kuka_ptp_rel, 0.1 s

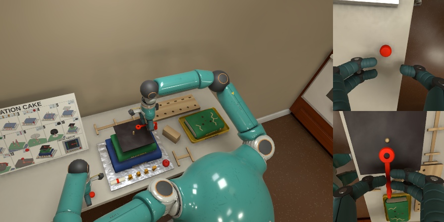R joints 149 26 -86 79 121 -90 89, 424 120 217, 0 -1 -100, 99 -11 1, 5, tips 0 -12 129, 12 10 130, -12 10 130. L joints 112 129 -97 131 -82 74 -161, 312 455 38, -1 1 -100, -100 9 1, 38, tips 0 28 129, 12 -27 131, -12 -27 130. Torso joints 366. Base. Camera -171 463 1133, 52 -39 -76, -48 -87 11

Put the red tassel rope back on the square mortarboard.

R: PTP_REL {A1 -0.18, A2 -0.03, A3 -0.08, A4 0.07, A5 -0.16, A6 0.15, A7 0.00}
R: GRIP(1.8)
L: GRIP(37.7)
